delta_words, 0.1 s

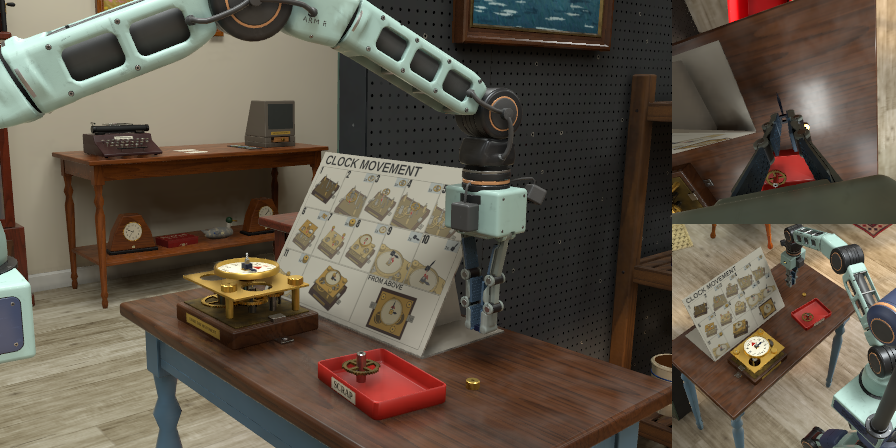R 204 315 953, 1 100 1, 62 0 -79, 13. Base. Camera 395, 0 19 98, 100 -1 0

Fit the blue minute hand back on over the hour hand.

R left 2 up 46 away 1 tipaway 0 close 4 B500500500
